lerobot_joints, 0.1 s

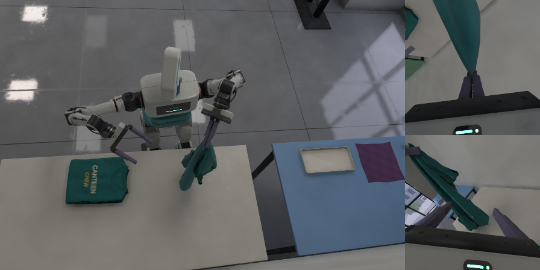R joints 103 81 -55 113 125 -66 36, 428 -225 1279, 57 72 -40, 39 -67 -63, 128. L joints 154 18 -106 52 131 -68 -3, 543 43 1498, 72 -50 -48, 63 76 15, 3. Torso joints 328. Base. Camera 969 -224 2587, -39 22 -90, 26 96 12
{"right_j1.pos": 102.9, "right_j2.pos": 81.3, "right_j3.pos": -54.9, "right_j4.pos": 113.3, "right_j5.pos": 124.7, "right_j6.pos": -66.2, "right_j7.pos": 36.4, "right_grip.pos": 100, "left_j1.pos": 153.9, "left_j2.pos": 17.5, "left_j3.pos": -106.5, "left_j4.pos": 52.0, "left_j5.pos": 131.5, "left_j6.pos": -68.4, "left_j7.pos": -2.8, "left_grip.pos": 3, "t1.pos": 328.1, "forward.pos": 0.0, "left.pos": 0.0, "turn_left.pos": 0.0}

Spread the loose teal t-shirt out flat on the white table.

{"right_j1.pos": 101.1, "right_j2.pos": 83.4, "right_j3.pos": -55.6, "right_j4.pos": 114.4, "right_j5.pos": 127.8, "right_j6.pos": -62.4, "right_j7.pos": 37.8, "right_grip.pos": 100, "left_j1.pos": 150.0, "left_j2.pos": 14.3, "left_j3.pos": -109.1, "left_j4.pos": 52.1, "left_j5.pos": 133.9, "left_j6.pos": -80.0, "left_j7.pos": -3.4, "left_grip.pos": 0, "t1.pos": 329.4, "forward.pos": 0.0, "left.pos": 0.0, "turn_left.pos": 0.0}
